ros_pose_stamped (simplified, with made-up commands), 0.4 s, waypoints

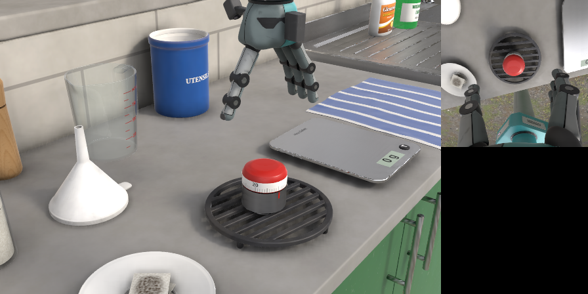R 296 -402 175, 0 0 -100, -85 -52 0, 106, tips 0 -64 122, 19 62 123, 0 63 123, -19 62 123. Camera 402 214 404, -7 -90 -43, -100 8 -1
pose: {position: {x: 0.2957, y: -0.4021, z: 0.1750}, orientation: {x: -0.872, y: 0.490, z: 0.001, w: 0.001}}
gripper: {position: 0.1059}
thumb: {thumb_x: 0.0000, thumb_y: -0.0639, thumb_z: 0.1221}
index: {index_x: 0.0193, index_y: 0.0623, index_z: 0.1232}
middle: {middle_x: 0.0000, middle_y: 0.0630, middle_z: 0.1232}
ring: {ring_x: -0.0193, ring_y: 0.0624, ring_z: 0.1233}

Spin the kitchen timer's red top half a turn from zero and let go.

finished: true
